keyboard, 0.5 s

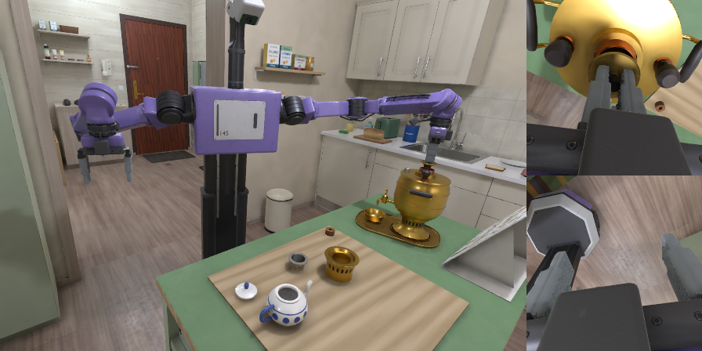R -419 294 730, 0 100 0, -94 0 -34, 94. L 654 253 1011, 0 100 0, -49 0 -87, 13. Base. Camera 578, 2 34 94, 100 -6 0

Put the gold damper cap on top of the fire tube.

L> f11 x13
